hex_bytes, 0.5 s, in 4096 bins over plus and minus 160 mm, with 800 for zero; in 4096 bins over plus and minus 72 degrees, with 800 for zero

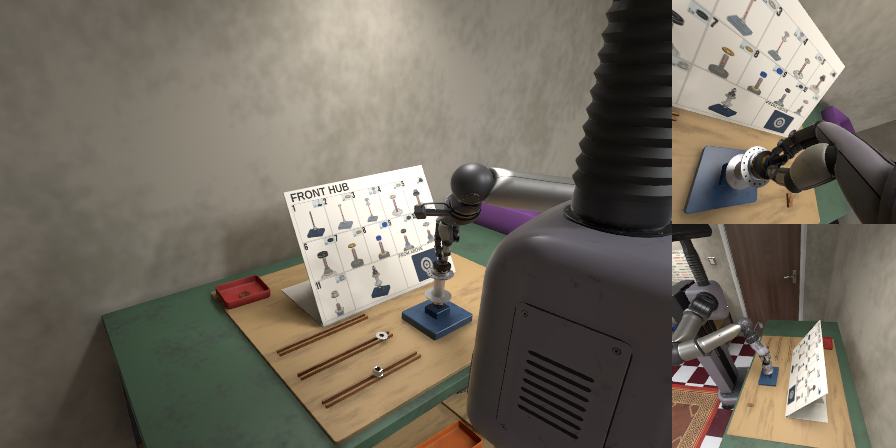R 217 379 781, -1 100 -2, 4 2 100, 10, tips 12 28 104, 20 51 106, 5 49 105, -8 36 47. Base. Camera 549, 0 37 93, 100 1 0

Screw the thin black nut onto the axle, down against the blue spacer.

8167F680180C7FFE63FFF800800800800800800800800800800800800800800800
